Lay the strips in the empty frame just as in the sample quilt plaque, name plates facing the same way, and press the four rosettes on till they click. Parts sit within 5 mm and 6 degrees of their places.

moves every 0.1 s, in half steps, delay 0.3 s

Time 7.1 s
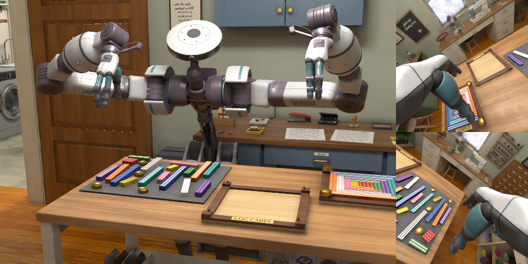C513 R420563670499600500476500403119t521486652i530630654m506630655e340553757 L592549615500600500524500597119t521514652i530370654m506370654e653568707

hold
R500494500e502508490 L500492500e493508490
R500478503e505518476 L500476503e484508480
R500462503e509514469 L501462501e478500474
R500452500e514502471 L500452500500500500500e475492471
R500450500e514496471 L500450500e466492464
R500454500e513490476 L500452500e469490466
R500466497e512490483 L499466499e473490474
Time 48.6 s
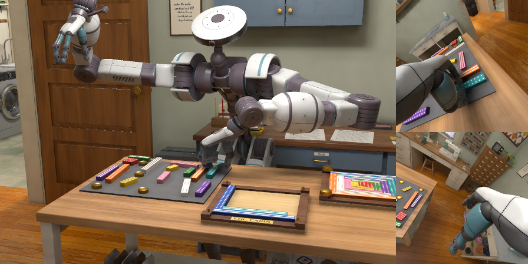C513 R379528711500600500453500412119t521486652i530630654m506630655e367547818 L514623642497600501597504474005t524461633i526425635m509446582e648576661

L503458489i502510495e499482496
L507450463i502510495e492476491
L509446437t501490495
L511450413501498499500
L515462399i501509495
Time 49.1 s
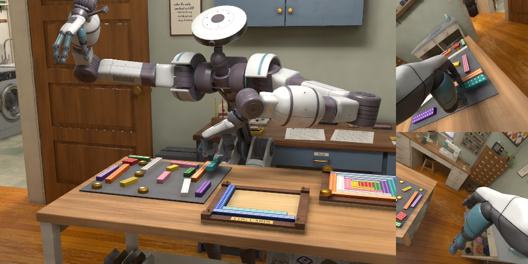C513 R379528711500600500453500412119t521486652i530630654m506630655e367547818 L514615640496600501597504474006t524461633i527425636m509444579e647573660

L515472390503498500500t501490496
L513480389
L515488387501498499500e457494475
L515492387e454492474
L516498386500498497500e447498473
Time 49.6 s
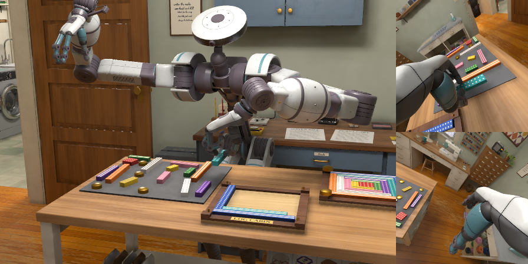C513 R379528711500600500453500412119t521486652i530630654m506630655e367547818 L518604615496600504597505476006t524461633i526425636m509444579e642571656

L516508386500498497500e441502473
L515520387e439500473
L513528394499498499500e437500474
L510540417e444508478
L507548444499498499500e462508486
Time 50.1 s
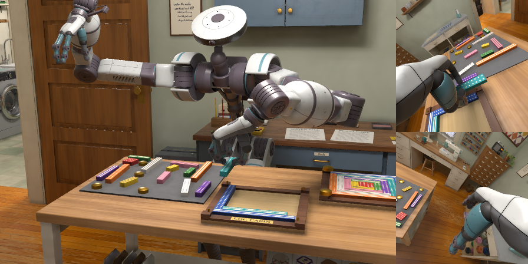C513 R379528711500600500453500412119t521486652i530630654m506630655e367547818 L523603585497600506597504477006t524461634i527425635m509444579e628571649

L505544470e480510494
L503528489
L500512500
L500504500499500499500
L500500500
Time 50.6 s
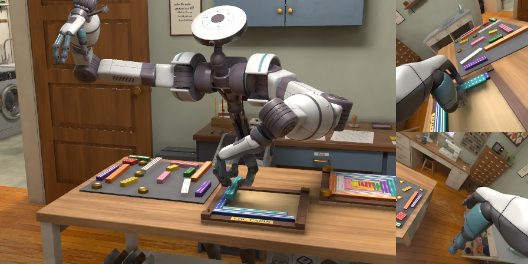C513 R379528711500600500453500412119t521486652i530630654m506630655e367547818 L525614569497600507597504478006t524461634i527425635m509444579e616572644

L500502500
hold
hold
L501508499
L502518496500502497500
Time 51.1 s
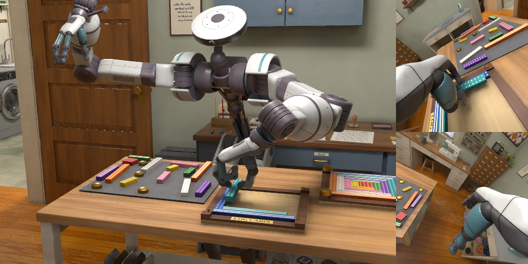C513 R379528711500600500453500412119t521486652i530630654m506630655e367547818 L525615569498600506597504478006t524461634i527425635m509444579e616573644

L500526497
L499528499
L494518497
L490506495t501492497i501507497
L492500497t500497499i500502499
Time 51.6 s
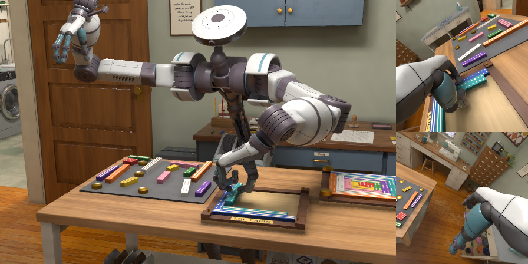C513 R379528711500600500453500412119t521486652i530630654m506630655e367547818 L525619569499600506597502477006t524461634i527425635m509444579e615574644

L496502498t500501500i500499500
L499502499
Lt500502500i500498500
Lt500503500i500496500m500501503
Lt500503500i499495500m500500507
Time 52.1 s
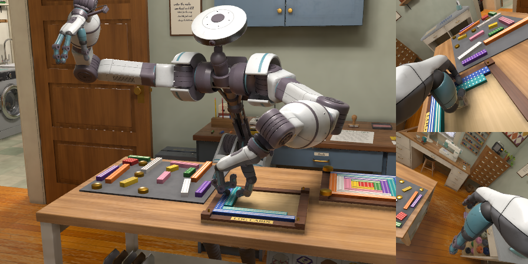C513 R379528711500600500453500412119t521486652i530630654m506630655e367547818 L524621568499600506597502477007t524461634i527425635m509444579e613575644

Lm500500507
Lm500500507
L500492500m500500507
L499480501m500501506
L490468507m500501504
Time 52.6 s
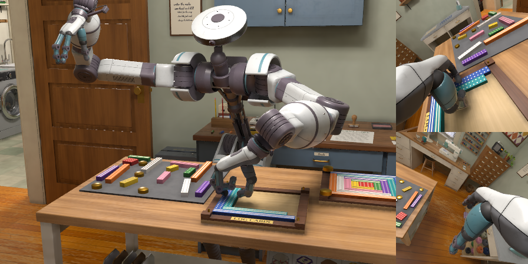C513 R379528711500600500453500412119t521486652i530630654m506630655e367547818 L524621568499600506597502477013t524465634i526419635m509444585e613576644

L480464516t500499500
L455466531499500499500m500500501e496484496
L433470546e492484494
L416476557499500499500
L412482561499500499500
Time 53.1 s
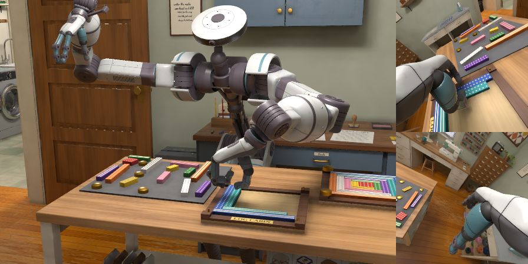C513 R379528711500600500453500412119t521486652i530630654m506630655e367547818 L521614570499600506597502477012t524465634i526419636m509446592e613574644

L410488562499502499500
L410490562e468496492
L410494562499500499500e464492490
L409494564e462494492
L409496564499500499500
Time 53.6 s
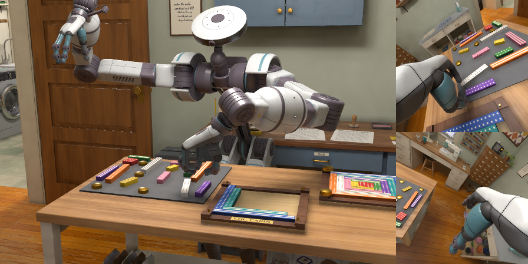C513 R379528711500600500453500412119t521486652i530630654m506630655e367547818 L498609585501600504597500476012t524464634i526419636m509446593e608572642

L409498564
L410500562497500500500e449500493
L410500562497500500500e444496493
L410500562497502500500e439494494
L409504564e435496495
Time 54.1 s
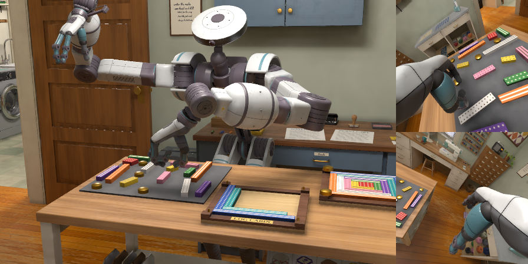C513 R379528711500600500453500412119t521486652i530630654m506630655e367547818 L474608602503600503597498477012t524464634i526419636m509446593e596571640

L409506564499500499500
L410508562
L410508562497500500500e428498502
L410512562497500500500e425496505
L410516562497500500500e422498507
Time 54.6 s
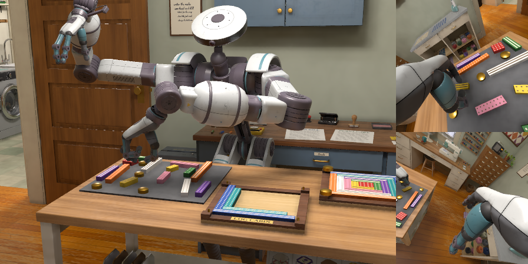C513 R379528711500600500453500412119t521486652i530630654m506630655e367547818 L449609619505600501597495476012t524464634i526419636m509446593e579570638

L413520559497500500500e422500510
L425526551
L439530541499500499500
L465530524
L484524512
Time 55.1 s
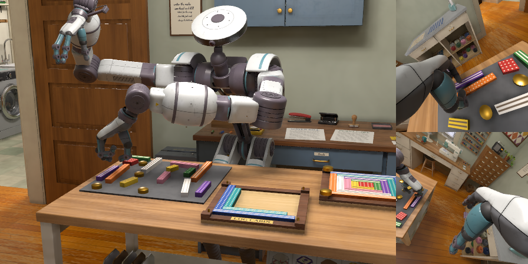C513 R379528711500600500453500412119t521486652i530630654m506630655e367547818 L425613635507600499597493476012t524464634i526419636m509446593e559569640

L499516501
L500506500
hold
hold
hold
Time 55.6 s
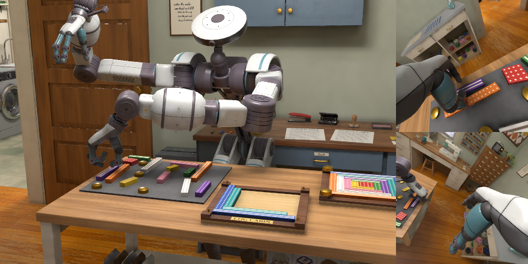C513 R379528711500600500453500412119t521486652i530630654m506630655e367547818 L419619639507600499597493476012t524464634i526419636m509446593e550572642

hold
L503510500500502500500
L503518500
L503522500
L501516499
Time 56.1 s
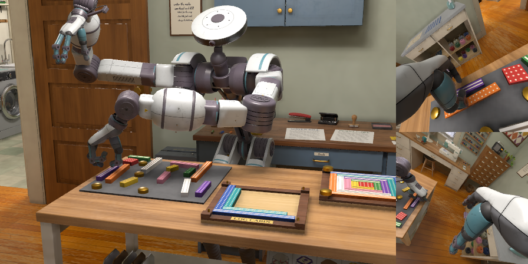C513 R379528711500600500453500412119t521486652i530630654m506630655e367547818 L419619639507600498597493476012t524464634i526419636m509446593e550572642

L500512500
L499506501500500503500
L494504503500500506500
L491502503503500509500i500502500e507506499
L489502502504500513500t500496500i501505500
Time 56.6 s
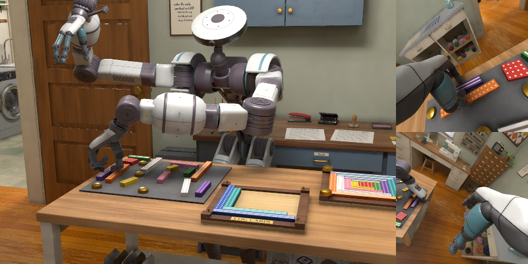C513 R379528711500600500453500412119t521486652i530630654m506630655e367547818 L419623639507600498597493475012t524464633i526419636m509446593e551575642

L489500502504500516500i501505500
Lt500501500i501505500
L499500501501500504500t500500499i500502499
L499500501t500499498i500503498m500500498
Lt500496498i500503498m500500497
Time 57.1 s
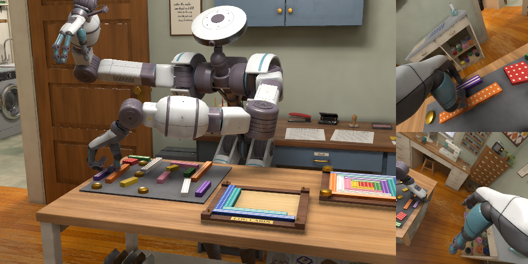C513 R379528711500600500453500412119t521486652i530630654m506630655e367547818 L416624640497600500597503475006t524461633i527423636m509446593e553578642

Lt501496499m500500497
Li501504499m500500497
Lt501495499
Lt501494498i501505498m500500498
Lt501493498i501506498m500500498
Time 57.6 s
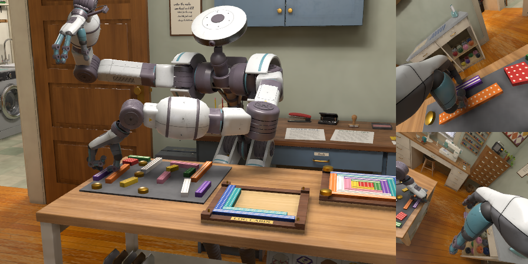C513 R379528711500600500453500412119t521486652i530630654m506630655e367547818 L416623640496600501597504475006t524462633i527425635m509445590e554579642

Li501507497m500500498
Lt501492498m500500498
L500498500t501491497i501508496m500500498
L500494500i501509496m500500497
L500486500t501490496m500500497
L500476500t501489495i502510495m500500497
L504468496500498500500m500499497
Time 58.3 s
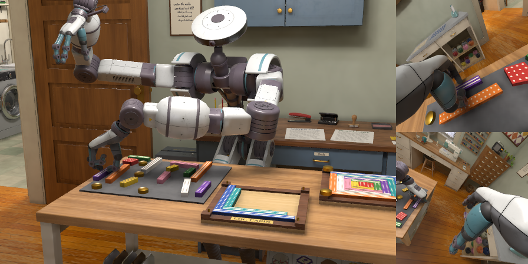C513 R379528711500600500453500412119t521486652i530630654m506630655e367547818 L416623640496600501597504475006t524461634i527425635m509445586e554579642

L513462491500496500500m500499497
L535460473500488500500e537476490
L557460458501480499500m500500498e561472486
L573464443503474500500t501490495e577474485
L580470439503470500500i501509496e585480489
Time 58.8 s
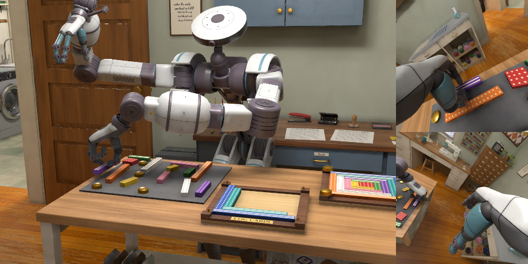C513 R379528711500600500453500412119t521486652i530630654m506630655e367547818 L417617639496600501597504477006t524461634i527425636m509444581e555576641

L583476436501468499500e587484493
L584480438500468500500e584484496
L584484435500470500500e581486498
L584486435501470499500e582486503
L584488435503468500500e579488505
